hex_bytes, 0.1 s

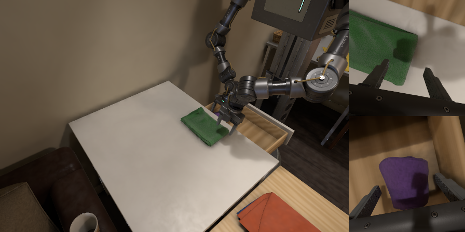R 291 922 1007, -29 93 -23, -61 0 79, 110. L 253 753 731, -16 99 3, 66 13 -74, 70. Base. Camera 1627, 0 68 74, 100 0 0

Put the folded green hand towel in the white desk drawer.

8367FE7037EC7D38160007D67EB80880B80481C5CE800800800
